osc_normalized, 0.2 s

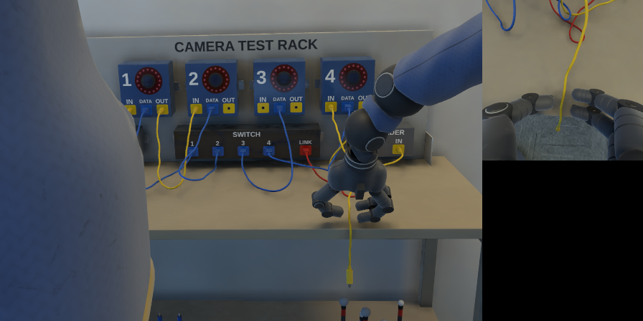R 584 -571 821, 54 -5 -84, -10 -100 0, 26, tips 0 -25 158, 15 24 160, -15 24 160. Camera -501 -284 1294, 95 -5 -30, -6 -100 -3

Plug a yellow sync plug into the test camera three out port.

[0.000, 0.000, 0.000, 0.000, 0.000, 0.000, 0.78, 0.000, 0.000, 0.000, 0.000, -0.006, 0.000, 0.000, -0.006, 0.000]
